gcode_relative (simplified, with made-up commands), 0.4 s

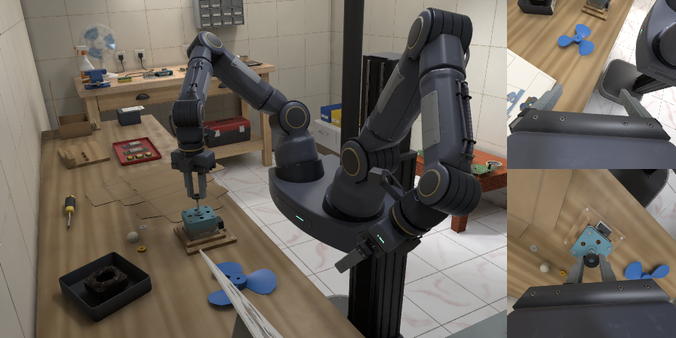R 434 -56 140, 1 0 -100, -66 75 0, 28. L 262 431 176, 23 -60 -76, -94 -35 0, 110. Base. Camera 713 983 640, -37 -85 -38, -91 42 -5

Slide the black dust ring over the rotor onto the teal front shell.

T1 G91 G1 X-0.1 Y1.0 Z-30.5 A0.0 B0.0 C0.0 S23.0
